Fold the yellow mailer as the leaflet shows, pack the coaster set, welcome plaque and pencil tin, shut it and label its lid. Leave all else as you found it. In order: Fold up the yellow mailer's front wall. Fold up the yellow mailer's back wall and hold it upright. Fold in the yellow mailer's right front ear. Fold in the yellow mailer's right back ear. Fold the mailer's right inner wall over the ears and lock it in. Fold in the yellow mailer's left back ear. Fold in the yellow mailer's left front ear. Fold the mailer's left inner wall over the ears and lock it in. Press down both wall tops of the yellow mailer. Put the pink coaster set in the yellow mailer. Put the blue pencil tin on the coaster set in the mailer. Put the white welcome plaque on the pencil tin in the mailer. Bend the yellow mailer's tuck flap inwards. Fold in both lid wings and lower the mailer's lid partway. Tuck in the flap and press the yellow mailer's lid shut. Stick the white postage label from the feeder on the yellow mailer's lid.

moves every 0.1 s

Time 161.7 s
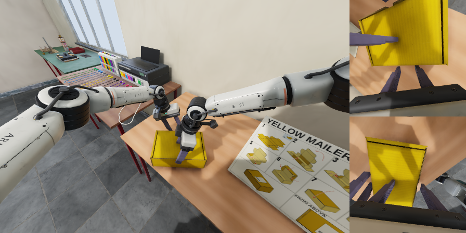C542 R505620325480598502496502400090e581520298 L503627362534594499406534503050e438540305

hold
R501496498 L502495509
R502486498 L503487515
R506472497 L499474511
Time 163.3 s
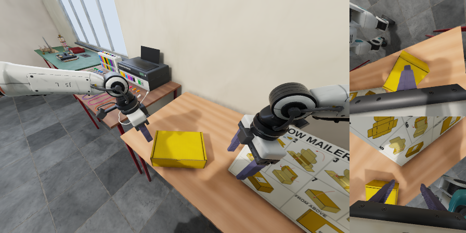C542 R555599301494600501496500400090e624512263 L473603329523597500443514581000e396516288

R542493481499500495500 L469497457505530504500
R534494485 L469497458505530504500
R524496490500500497500e513516479 L470497460504528504500e474500472
R513498495e506512491 L477497468503522504500
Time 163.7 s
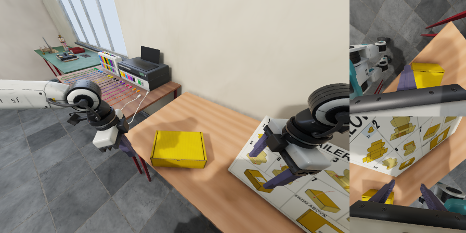C542 R573596294499600501497501400090e634520249 L458601308517599500489502599000e383517275

Re501504499 L484499478502516503500
L491500489501509502500
hold
hold
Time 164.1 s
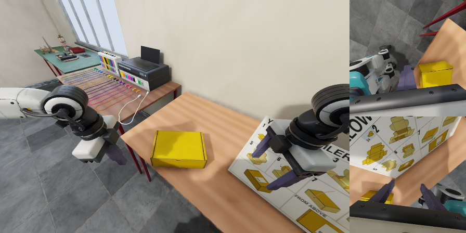C542 R574596293500600500497500400090e634521249 L454601302514599500504499600000e379517270

hold
hold
B500500496
B500500488
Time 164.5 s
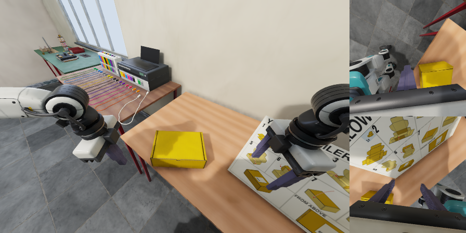C542 R574596293500600500497500400090e634521249 L454601302514599500504500600000e379517270

B500500479
B500500470
B500500462
R501500499 B500500455
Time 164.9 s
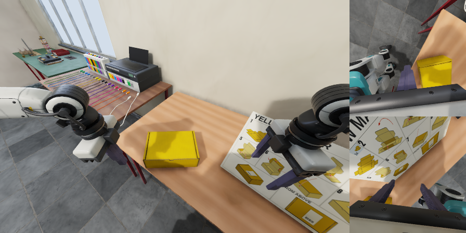C542 R574596293500600500497500400090e634521249 L454601302513599500504500600000e379517270

B500500448
L501500501 B500500441
B500500436
B500500431
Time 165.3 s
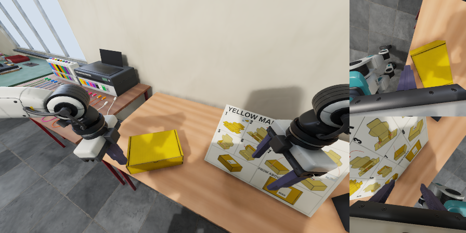C542 R574596293500600500497500400090e634521248 L454601302513599500504500600000e380517270

R500500500499501500500 B500500427
B500500424
R500500500500500500500 B500500422
B500500421
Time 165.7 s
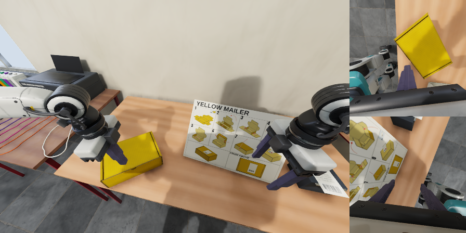C542 R574596293500600500496500400090e635521244 L454601302513599499504500600000e381517274

B500500421
B500500422
B500500423
B500500425
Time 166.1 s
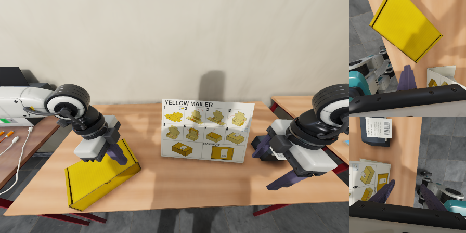C542 R574596293500600500496500400090e635521244 L454601302513599499504500600000e381517274

B500500429
B500500434
B500500439
B500500444
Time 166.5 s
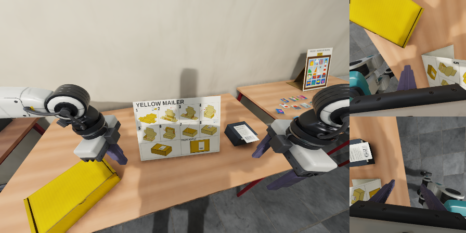C542 R574596293500600500496500400090e635521245 L454601302513599499504500600000e381517273

B500500451
B500500459
B500500467
L499500499 B500500474
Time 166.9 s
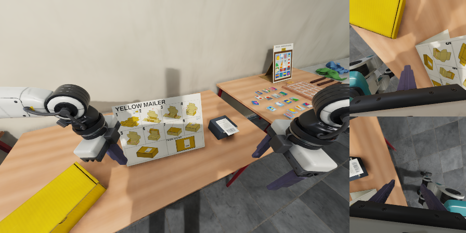C542 R574596293500600500496500400090e634521248 L454601302513599500504500600000e379517270

B500500483
R499500501 B500500492
hold
hold
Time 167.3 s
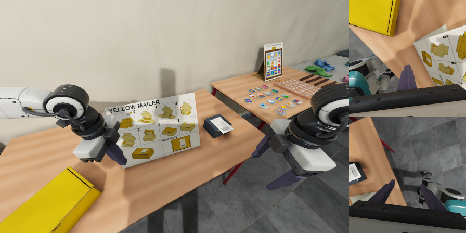C542 R574596293500600500496500400090e634521249 L454601302513599500504500600000e379517270

hold
L500500500
hold
hold
R502500507500507503460
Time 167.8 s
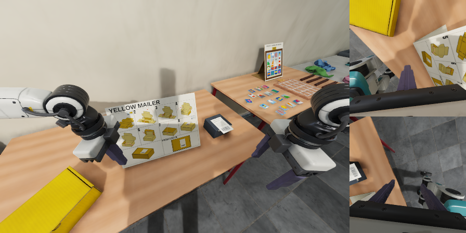C542 R574596294499600500495500400090e634521249 L454601302513599500504500600000e379517270

R504500515500515506460
R507500523501524509460
R509499531501532512500
R510499537501537515460
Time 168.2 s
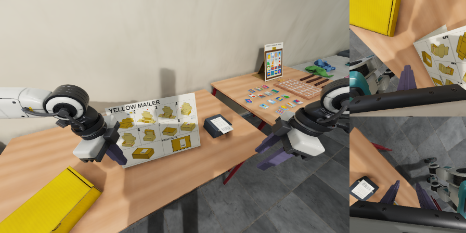C542 R577596305484599504455496411050e635524246 L454601302513599500504500600000e379517270

R511499540501540516473
R512500541499541517500e502503494
R512500541497540518500
R511499542495539519500
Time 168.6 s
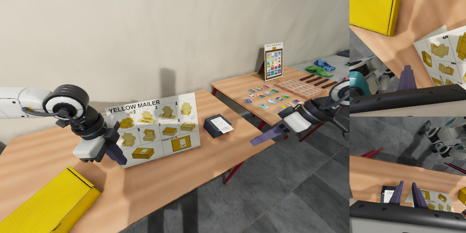C542 R582596324464592516415475455030e636526244 L454601302513599500504500600000e379517270

R511500541493539520500
R512500541491537522500
R512500540491535523500
R511500538491533522500
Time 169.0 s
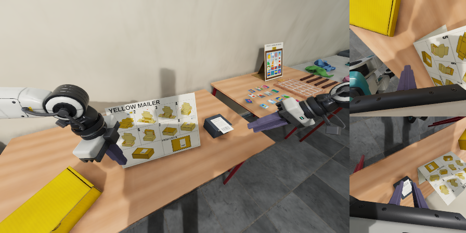C542 R586596340449581527416446504030e635528249 L454601302513599500504500600000e379517270

R509499534491530520500
R507499526493523516500
R505500518496516511500
R503500509498508505500
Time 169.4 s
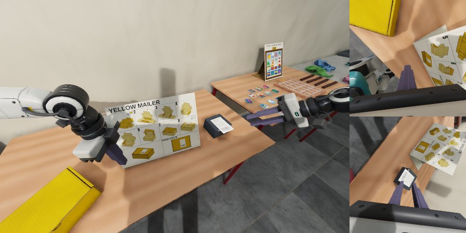C542 R590596352441571539441429540030e634530253 L454601302513599500504500600000e379517270

R501500502500502501500
hold
hold
R498508500503500504500
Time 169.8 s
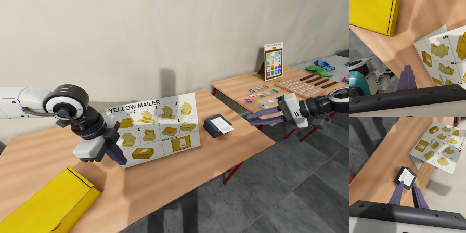C542 R589596353441570540442428539030e634530253 L454601302513599500504500600000e379517270

R497516501507500510500
R497526500510500515500
R496531501513500519500
R496534502515500521500
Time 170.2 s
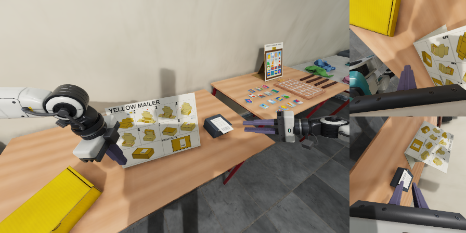C542 R588608353426546549463411526030e634541252 L454601302513599500504500600000e379517270

R496534502515500521500
R492530505514501519500e480546521
R484523511512501516500
R480515513508501511500
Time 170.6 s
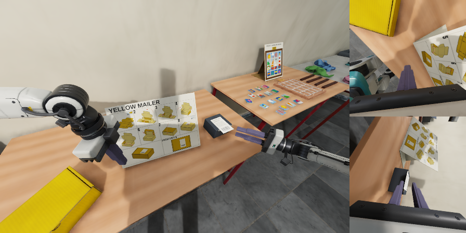C542 R583620356418514555489401508030e625561261 L454601302513599500504500600000e379517270

R481509512504501505500
R484504511
R487502510500500500471
R492501506
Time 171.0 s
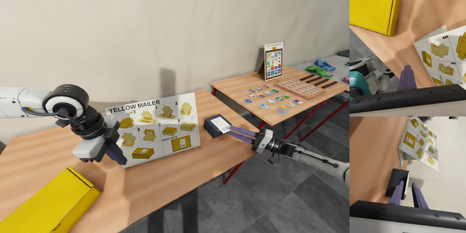C542 R576621361418510556492401506030e619567265 L454601302513599500504500600000e379517270

R496500503
hold
R500500500
hold
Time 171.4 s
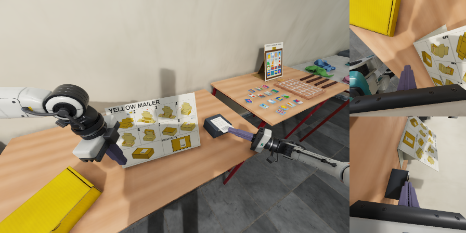C542 R575621361418510556492400506000e619567266 L454601302513599500504500600000e379517270

hold
hold
hold
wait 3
R500498500
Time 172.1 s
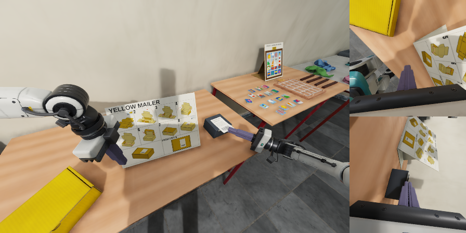C542 R576621361418510556493400507000e619567266 L454601302513599500504500600000e379517270

R500495500
R500490500
R500484499
R500475497
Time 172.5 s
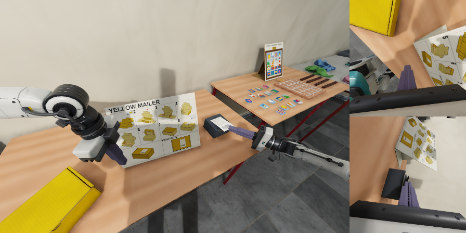C542 R575617361418510556492401506000e622564264 L454601302513599500504500600000e379517270

R498470493500500499500
R490475479499501499500
R483484466
R481489459499501500500
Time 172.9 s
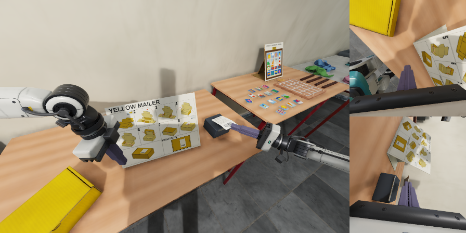C542 R572606352419512557491401507000e631555253 L454601302514599500504500600000e379517270

R479491457498501499500e516480465
R478493456498501499500e512482469
R478493456498501500500
R479493456498501500500
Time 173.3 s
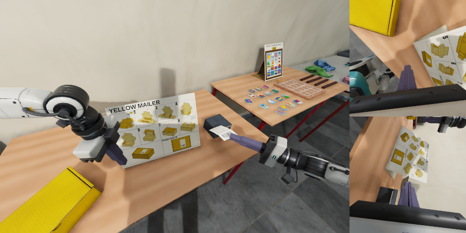C542 R563603333421515559489401511000e637547237 L454601302513599500504500600000e379517270

R479492457498501500500
R478492457498501500500
R478493457
R479493457499500499500
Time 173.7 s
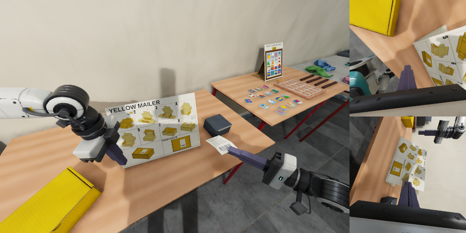C542 R554600313423517561489402514000e639540226 L454601302513599500504500600000e379517270

R480493459498501499500
R484495467
R489497477499500500500
R494498489
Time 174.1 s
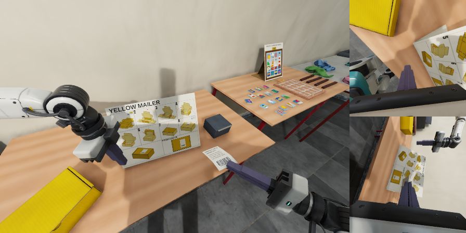C542 R547598299424520562488402516000e639534219 L454601302513599500504500600000e379517270

hold
hold
hold
B500500502
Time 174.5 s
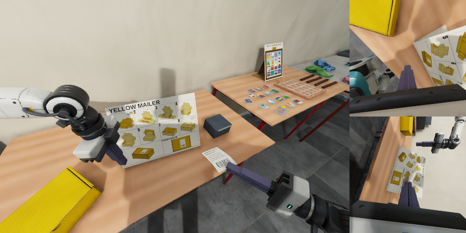C542 R546597298424520562488402517000e639534219 L454601302513599500504500600000e379517270

B500500508
B500500517
B499500526
R499500500 B499500535
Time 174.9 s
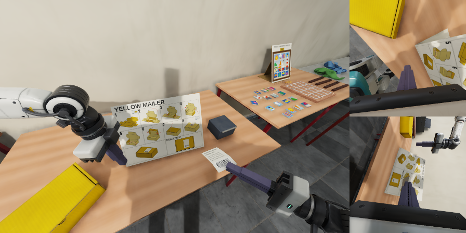C542 R546597298424520561488402516000e639534220 L454601302513599500504500600000e378517268

B499500542
L499500500 B499500549
B499500556
B498500563
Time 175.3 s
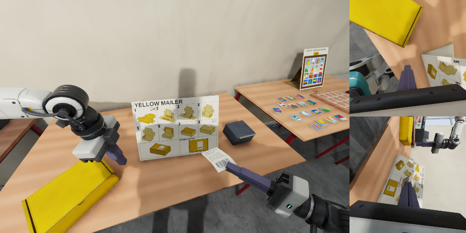C542 R546597298424520561488402516000e639534222 L454601302513599500504500600000e378517267

B498500568
R499500500 L500500499 B498500571
B498500574
B498500577
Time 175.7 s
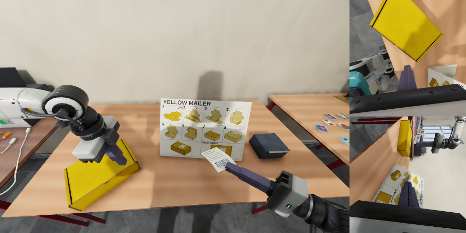C542 R546597298424520561488402516000e639534219 L454601301514599500504500600000e379517270

B498500579
L499500500 B498499580
B498499579
B499500577
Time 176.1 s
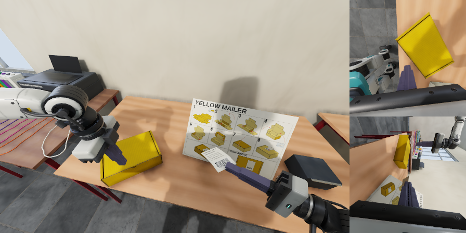C542 R546597298424520561488402516000e639534219 L454601302514599500504500600000e379517269

B499500574
B498500571
B498500566
B499500561
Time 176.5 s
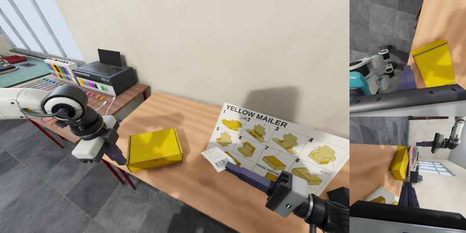C542 R546597298423520561488402516000e639534222 L454601302514599500504500600000e377517266

R501500500 L501500500 B499500555
B499500548
B499500541
B499500533
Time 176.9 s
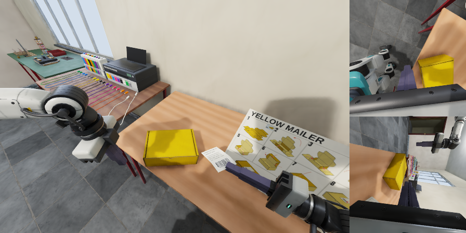C542 R546597298424520561488402516000e639534219 L454601302514599500504500600000e379517270

L500500501 B499500524
R501500500 B499500515
L501500500 B500500507
hold
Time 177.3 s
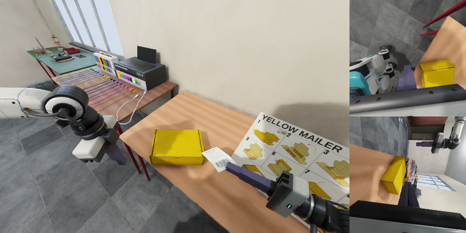C542 R546597298424520561488402516000e639534219 L454601302514599500504500600000e379517270

hold
hold
L500500500
hold
hold
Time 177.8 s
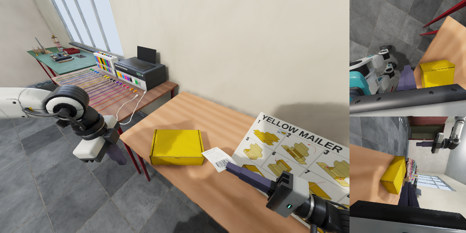C542 R546597298424520561488402516000e639534219 L454601302513599500504500600000e379517270

R494504506500502500500 L506500507
R487508512500504500500 L513501514
R481511518499506500500 L519501521
R477513522499508499500 L523501526500499500500
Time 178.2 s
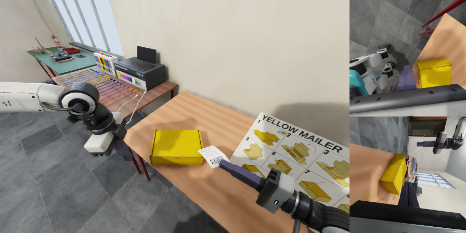C542 R541600303427520566489402517000e639541225 L459601307513599499504500600000e384516276

R473512524499508499500 L525501530
R471509526500509499500 L527501532
R470506529500510499500 L529502533e533498525
R469504530499510499500 L531502534501499499500
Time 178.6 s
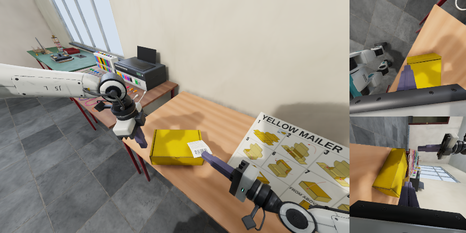C542 R528604315437520575491402519000e634558242 L471602321513599499503501600000e398515289

R468504530500510499500 L531501536
R468505530501510500500e466532545 L531502536500499500500
R471506527500509501500e466522543 L531502536
R478505520500506501500e471512535 L531501535501499499500
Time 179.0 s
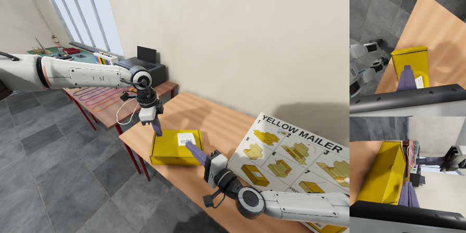C542 R515606326447520582494402520000e620571261 L484603336513599499502501600000e415518298

R487503512501504500500e481505523 L527501531
R495501505 L519501523
L512500514
L505500506
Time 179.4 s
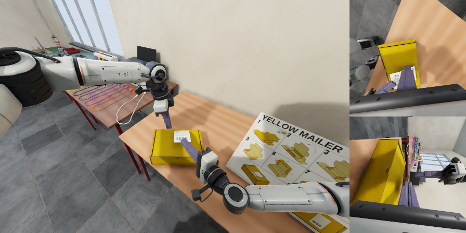C542 R510607331451519585495402519000e615572267 L494603348514599499501501600000e427521302

hold
hold
hold
R500504500
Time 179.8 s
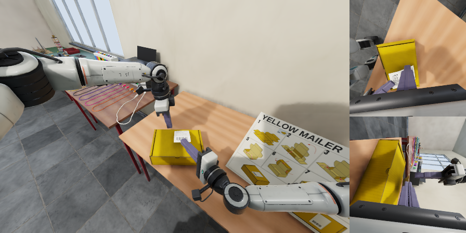C542 R510607331451519585495402519000e615572267 L494603348514599500501500600000e428521302

R499509499 L501501500
R499512498 L509505500
R500512498 L518511500
R501513497 L529518500
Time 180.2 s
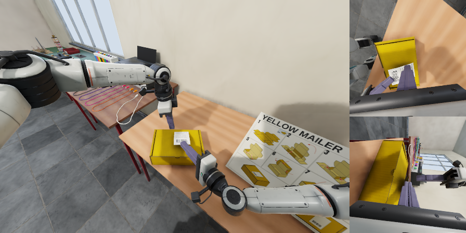C542 R510612330451519585495402519000e614575266 L499606349514599500501500600000e431523303

R500512495 L534524499
R500511495 L525529499
R500509496 L512531500
R499505498 L504523501
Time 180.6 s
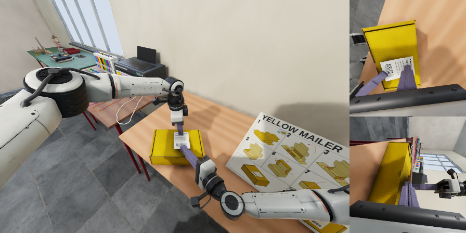C542 R510616328451519585495402519000e613577265 L509618348514599500501500600000e442531305

L501513501
L500505500
hold
hold
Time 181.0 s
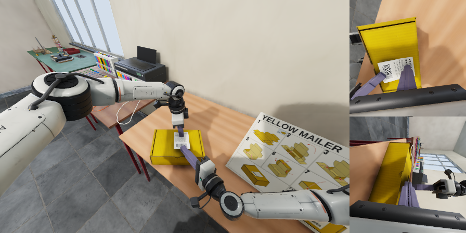C542 R510617328451519585495402519000e613577265 L510620349514599500501500600000e443533305

hold
R500498500499500500513
R500496501
R500496501
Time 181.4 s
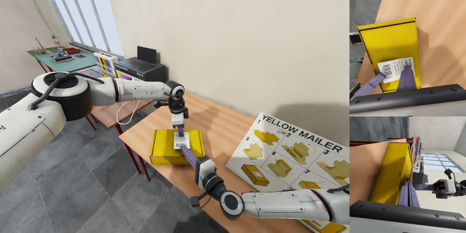C542 R510616328451520585495402520002e613577265 L510620349514599500501500600000e443532305

R500496500
R501497495 L499505500
R502498487
R505500482
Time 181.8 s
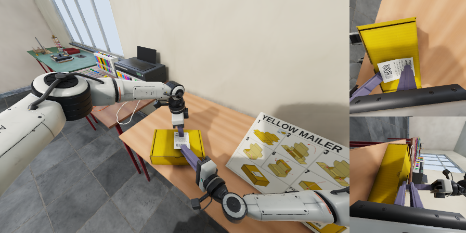C542 R510615326451520585495402520013e614576264 L510620349514599500501500600000e443533305

R508500481 L499504500
R521499488 L499499500
R534498496 L499494498
R540497499 L500491488
